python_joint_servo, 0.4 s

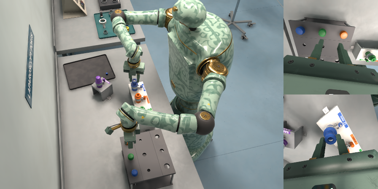R joints 102 23 -94 118 -122 105 1, 384 -46 171, 0 0 -100, -88 48 0, 31. L joints 110 56 -95 86 134 -116 -124, 539 362 231, 0 0 -100, -23 -97 0, 40. Torso joints 285. Base. Camera 686 938 1254, -21 -61 -76, -94 33 0
right.servo_j([1.785, 0.396, -1.632, 2.057, -2.132, 1.829, 0.012])
right.gripper.move(0.031)
left.servo_j([1.917, 0.971, -1.655, 1.509, 2.337, -2.020, -2.165])
left.gripper.move(0.040)
torso.move(0.285)
base.move(0.000, 0.000, 0.000)

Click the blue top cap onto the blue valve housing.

right.servo_j([1.769, 0.402, -1.644, 2.058, -2.147, 1.814, 0.016])
right.gripper.move(0.021)
